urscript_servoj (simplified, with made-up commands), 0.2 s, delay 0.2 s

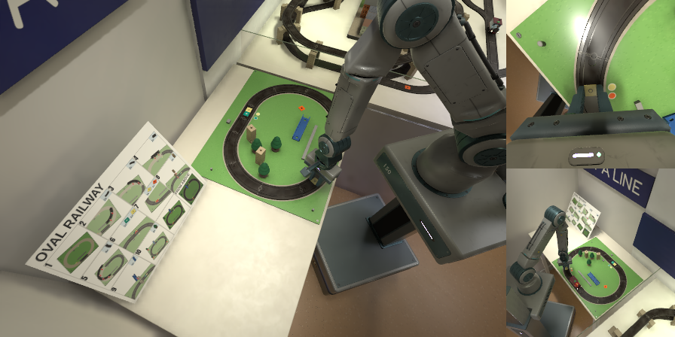R joints 31 46 4 137 47 -4 -100, 343 -147 828, 0 0 -100, 43 -90 0, 22. Torso joints 613. Base. Camera 689 192 1617, -16 -48 -86, -96 28 2
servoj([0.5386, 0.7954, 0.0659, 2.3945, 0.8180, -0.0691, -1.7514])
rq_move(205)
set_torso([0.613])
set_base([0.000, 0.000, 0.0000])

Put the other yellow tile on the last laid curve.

servoj([0.5451, 0.8036, 0.0725, 2.3925, 0.8147, -0.0766, -1.7502])
rq_move(217)
set_base([0.000, 0.000, 0.0001])
